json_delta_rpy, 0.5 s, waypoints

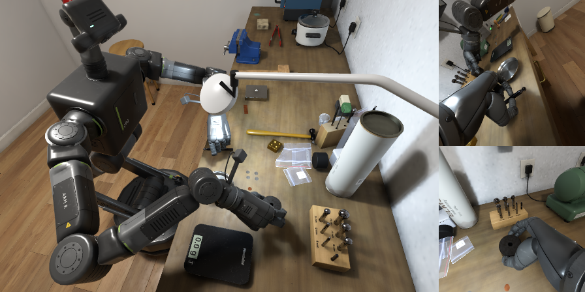R 641 -248 68, 38 52 -77, 81 -59 0, 49, tips 14 13 124, 24 76 125, 5 78 125, -10 43 56, -22 42 51. L 439 -57 38, 6 -6 -100, -24 97 -8, 0, tips 18 -36 106, 19 -55 108, 6 -45 62, -10 -43 56, -22 -42 51. Camera 588 -556 658, -17 64 -75, 98 21 -5

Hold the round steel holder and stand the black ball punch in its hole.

{"right": {"position": {"x": -4.1, "y": 27.6, "z": -32.2}, "rotation": {"roll": 0.1, "pitch": 0.1, "yaw": 2.9}, "grip": 0.35, "thumb": {"thumb_x": 5.2, "thumb_y": 31.0, "thumb_z": -7.0}, "index": {"index_x": -1.9, "index_y": -16.3, "index_z": -3.9}, "middle": {"middle_x": 0.5, "middle_y": -16.5, "middle_z": -4.5}, "ring": {"ring_x": -0.1, "ring_y": 0.2, "ring_z": -0.1}, "little": {"little_x": 0.4, "little_y": 0.0, "little_z": -0.1}}, "left": {"position": {"x": 56.9, "y": -49.6, "z": 32.3}, "rotation": {"roll": -6.2, "pitch": 19.9, "yaw": 24.0}, "thumb": {"thumb_x": 1.9, "thumb_y": -15.0, "thumb_z": -9.0}, "index": {"index_x": 2.8, "index_y": 14.5, "index_z": -10.5}, "middle": {"middle_x": 0.0, "middle_y": 0.7, "middle_z": 0.5}, "ring": {"ring_x": -0.3, "ring_y": -0.4, "ring_z": -0.1}, "little": {"little_x": 0.7, "little_y": 0.8, "little_z": 0.6}}}
